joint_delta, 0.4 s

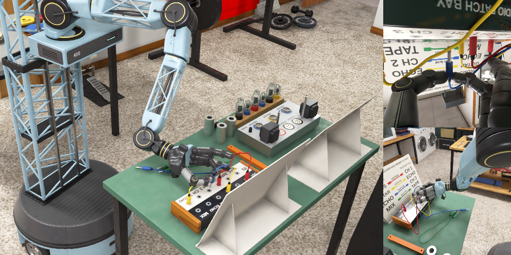R joints -17 81 -42 103 -7 -80 -42, 892 -153 129, 97 11 -22, -9 99 10, 5, tips 0 -11 157, 30 96 176, 0 18 159, -30 95 176. Torso joints 647. Base. Camera 1485 -1294 1184, -43 71 -55, 83 55 5

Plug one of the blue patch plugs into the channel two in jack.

R507516509488513491494495t500516490i500499500m500474485r500500500 B500500500
